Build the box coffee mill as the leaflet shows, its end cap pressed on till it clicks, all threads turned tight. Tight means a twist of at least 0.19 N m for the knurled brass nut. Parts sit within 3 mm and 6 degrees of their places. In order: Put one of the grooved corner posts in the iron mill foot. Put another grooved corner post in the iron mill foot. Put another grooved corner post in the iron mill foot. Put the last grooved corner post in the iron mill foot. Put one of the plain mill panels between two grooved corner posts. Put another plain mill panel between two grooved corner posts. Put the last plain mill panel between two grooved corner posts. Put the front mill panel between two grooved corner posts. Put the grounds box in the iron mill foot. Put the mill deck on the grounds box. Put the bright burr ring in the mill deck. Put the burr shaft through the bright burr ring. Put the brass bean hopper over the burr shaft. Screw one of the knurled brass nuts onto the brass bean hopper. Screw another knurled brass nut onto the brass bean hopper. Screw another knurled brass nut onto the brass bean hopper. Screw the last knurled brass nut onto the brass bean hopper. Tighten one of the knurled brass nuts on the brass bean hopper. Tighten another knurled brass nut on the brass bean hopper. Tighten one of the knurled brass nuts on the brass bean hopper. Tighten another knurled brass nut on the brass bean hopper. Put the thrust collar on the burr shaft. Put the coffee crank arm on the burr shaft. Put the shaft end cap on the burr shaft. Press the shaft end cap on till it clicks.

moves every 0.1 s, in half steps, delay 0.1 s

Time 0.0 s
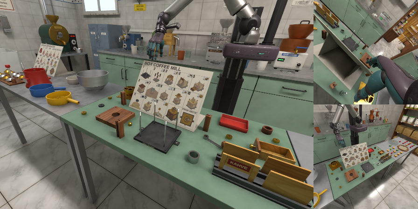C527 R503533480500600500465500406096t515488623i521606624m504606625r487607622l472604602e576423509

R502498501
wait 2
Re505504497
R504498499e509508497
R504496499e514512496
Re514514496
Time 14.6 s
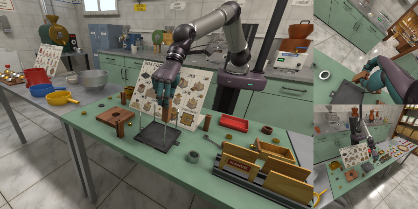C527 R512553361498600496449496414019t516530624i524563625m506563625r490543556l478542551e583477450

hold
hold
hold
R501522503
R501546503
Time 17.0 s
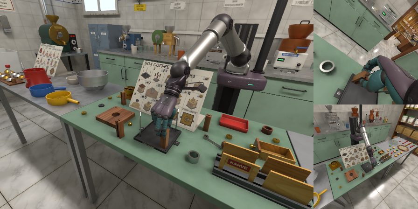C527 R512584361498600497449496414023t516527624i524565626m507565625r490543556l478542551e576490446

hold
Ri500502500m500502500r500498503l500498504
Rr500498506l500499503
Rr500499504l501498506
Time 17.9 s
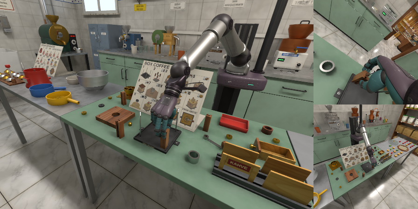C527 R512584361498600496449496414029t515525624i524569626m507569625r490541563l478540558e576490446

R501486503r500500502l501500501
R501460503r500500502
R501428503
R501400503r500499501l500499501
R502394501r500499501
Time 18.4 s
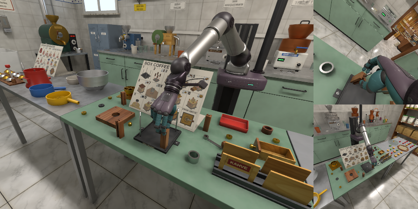C527 R512576361497600496449496414029t515525624i524569626m507569625r490541565l479540559e578485448

R502404501501500498500
R502434501
R502464501
hold
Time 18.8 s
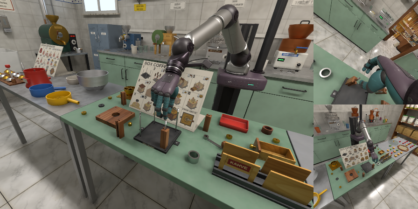C527 R512561361498600497449496414029t515525624i524569626m507569625r490540566l478539560e581480449

hold
hold
hold
B503495498
B507485496
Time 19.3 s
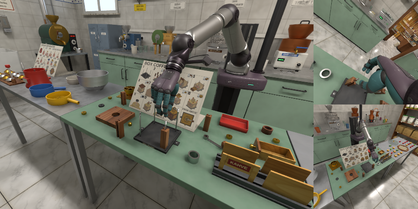C527 R512560361498600497449496414029t515525624i524569626m507569625r490540566l478539560e581480449

B512474492
B516464489
B521456486
B524448485
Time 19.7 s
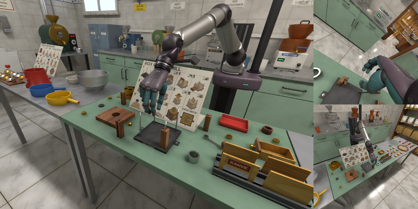C527 R496560363498600497447496415029t515525624i524569626m507569625r490540566l478539560e564480450

B526443483
B528439481
B529438480
B528438481
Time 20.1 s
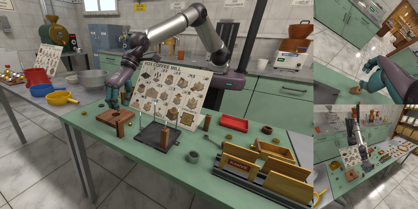C527 R462560369498600497443496418029t515525624i524569626m507569625r490540566l478539560e533480453

B527440482
B525444483
B523451485
R504498501 B519459488
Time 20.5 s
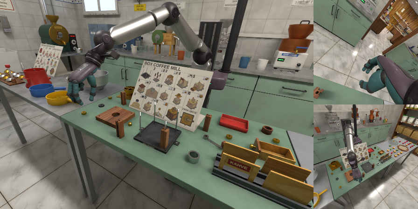C527 R428561378498600497439496421029t515525624i524569626m507569625r490540566l478539560e505480457

B515468490
B510478493
B506488496
hold
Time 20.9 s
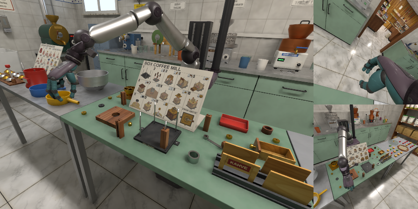C527 R411561382498600497437497423029t515525624i524569626m507569625r490540566l478539560e493480459

hold
hold
hold
R503500505500498500500t500499500i500501500m500501500
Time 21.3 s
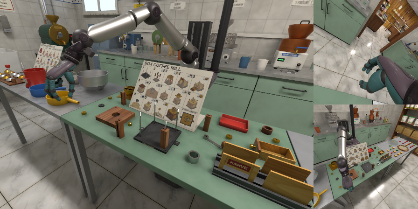C527 R411560382498600497437496423029t515525624i524569626m507569625r490540566l478539560e492480459

R514498523500488500500t500495500i500505500m500505500
R528498549500476500500
R545500584500460500500m500503500
R558502607501444498500
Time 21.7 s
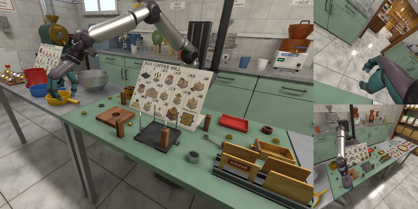C527 R413561387498600497443497418037t515521624i524573626m507573625r490540566l478539560e491476467

R569504625503434499500
R573504633503428499500
R576504636501428498500
R576506636501428498500
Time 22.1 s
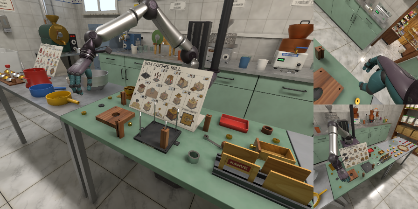C527 R425562408499600498479498402038t515520624i524574626m507573625r490540566l478539560e489472491

R576508636501428498500
R576512636503426499500
R576516636503426499500
R575522633503428499500
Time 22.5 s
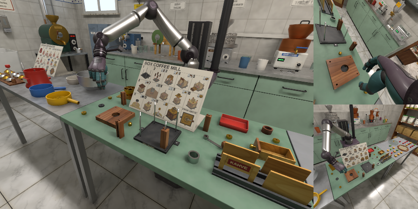C527 R438563432499600499522499402038t515520624i524574626m507573625r490540566l478539560e490471508

R571532626503430499500
R565544613503436499500
R547556582503450499500
R527558546503466499500
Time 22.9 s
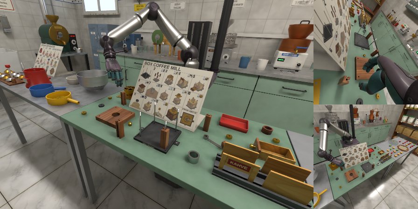C527 R449569452499600499559500419038t515520624i524574626m507573625r490540566l478539560e491472518

R513542519
hold
R504504501501498498500
hold
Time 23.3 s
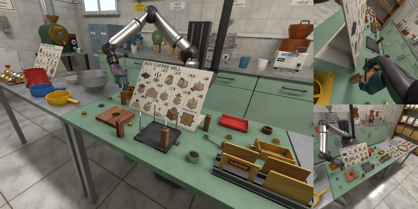C527 R452576456499600500567500426038t515520624i524574626m507573625r490540566l478539560e489475518

R502500501
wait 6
R503498499
hold
hold
R504518499
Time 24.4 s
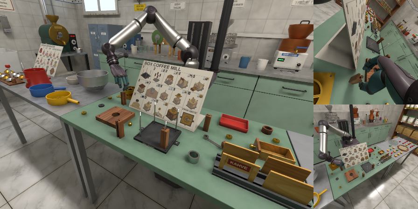C527 R452576456500600500567500426038t515520624i524574626m507573625r490540566l478539560e489476518

R504540499
R504554499
R502552501
R502534501
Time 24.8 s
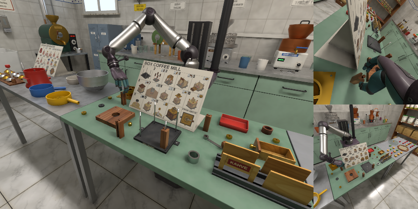C527 R452583456500600500567500426038t515520624i524574626m507573625r490540566l478539560e485480518

R504518501
hold
hold
R502498501
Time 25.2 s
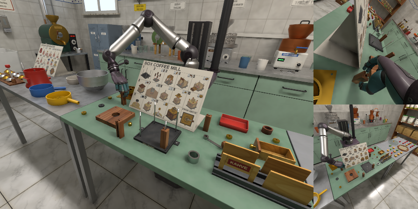C527 R452586456500600500567500426038t515520624i524574626m507573625r490540566l478539560e484481518

Rt500506500i500493499m500494500
Rt500511500m500489500
Ri500494500m500493500
Rt500504500i500496500m500495500
Rt500498500i500496500m500499500
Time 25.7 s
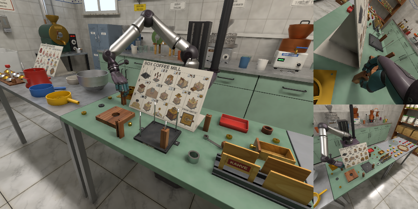C527 R452586456500600500567500426023t516529624i524567625m507565626r490540566l478539560e484481518

Rt500504499i500497500m500496499
Rt501520494i499492498m499491496r500501498l501501498
Rt503532488i498488496m499486494r500500497
R502494501t503529488l501500497
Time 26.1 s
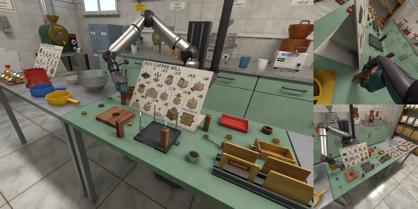C527 R452586456500600500567500426019t515530624i524564625m506564625r490540565l479539559e484481518

R502476501t503526490i498487496m499486494r500500497l501500497
R503452497t502523492i498488496m499487495r500500497
R510430482499496502500t502520493i499489496m499488495l500500498
R518420464500492500500t501518494i499490497m500490496r500500497l500500498
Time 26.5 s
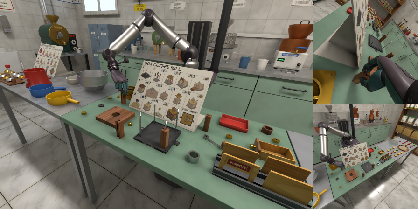C527 R452582456500600500567500426019t516531624i523565625m506564625r490540561l479539555e487477517

R535416436500488500500t501516495i499492498m500491497l500500498
R550420415500488500500t501515496i499493498r500501497l500501498
R570430400500486500500l500501498
R583440398500486500500t501514496m500492497r500501498
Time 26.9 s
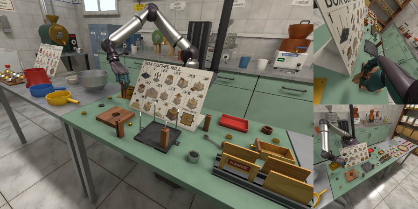C527 R458568444500600500572500431019t515530624i524565625m506564626r490540558l479540553e492470511

R595448400500484500500i499494498r500501498l500501498
R602452404500486500500t501513496
R605452408500486500500m499493497r499501499l500501499
R606450412500486500500r499502499
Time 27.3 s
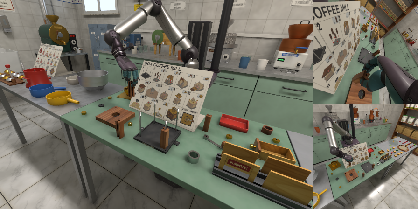C527 R474559427500600500578501437019t515530624i523564625m507564625r490542556l478541551e496464502

R606448412498484499500t501515496m499492497
R603448413498484499500t501517495i499493498
R599452414498486499500m500491497
R589462419500488500500
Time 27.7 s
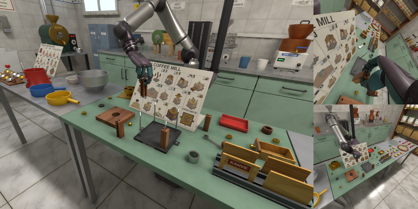C527 R492550411500600500584500445019t515530624i523564625m506563625r490543556l478542551e501460494

R564490438500490500500
R537518463
R514526488
hold
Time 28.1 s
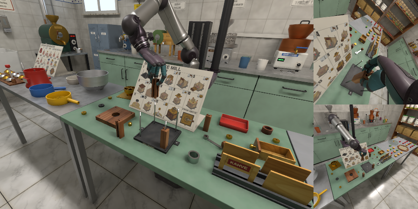C527 R502549400500600501586501450019t515530624i523564625m506563626r490543556l478542551e500461487

R501504503
Rt500516495m500492496
hold
hold
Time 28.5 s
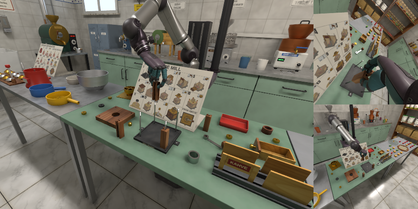C527 R503550400500600500586500450019t515530624i523564625m507563625r490543556l478542551e500462487

hold
Rt501517495m499491497
R499498502
hold
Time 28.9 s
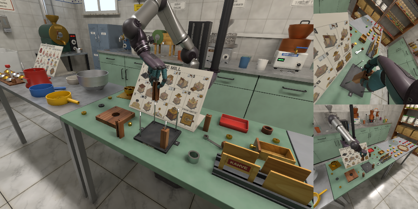C527 R502550400500600500586500450019t515530624i523564625m507564625r490543556l478542551e500462488

hold
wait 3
R501504504498496499500
R498508508496494499500
R498512508496494499500
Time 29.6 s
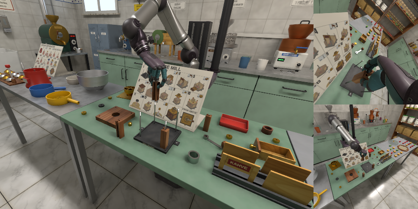C527 R502551400500600500587500451019t515530624i523564625m506564625r490543556l478542551e499462488

R498512506496496499500
R501512504
R501512503
hold
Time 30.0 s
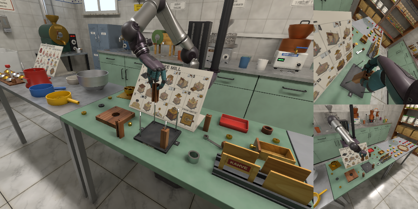C527 R502553401501600498588498453019t515530624i523564625m506564625r490543556l478542551e497463488

hold
hold
hold
R501522503
R501546503
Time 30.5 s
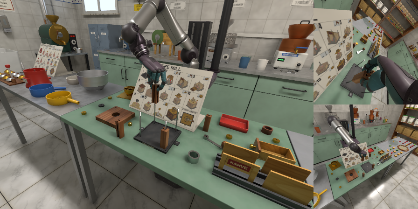C527 R502554401501600498588498453019t515530624i523564625m506564625r490543556l478542551e497464488

R501574503
R502586501
R499590502
R502584501
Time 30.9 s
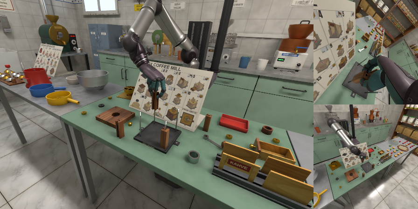C527 R502567401501600498588498453019t515530624i523564625m506564625r490543556l478542551e491470485

R501570503498500499500
R502556501494500498500
R501542503
R502532501
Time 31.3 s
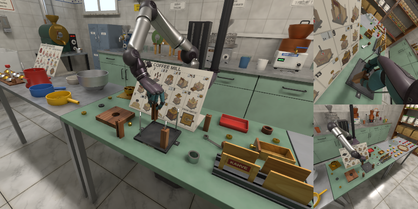C527 R502579401502600496588497453019t515530624i523564625m506564625r490543556l478542551e486477483

R501522503499500502500
R502516501503500503500
R501508503
R500504500504500501500
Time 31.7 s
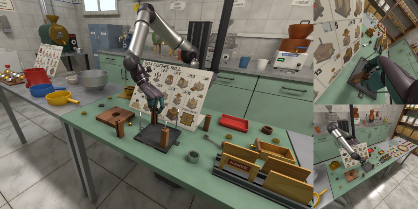C527 R502583401501600497588498453019t515530624i523564625m506564625r490543556l478542551e485478481

R499500502
hold
hold
Rt501508498i500497499m500495498
Rt501500500i500499500m500499500
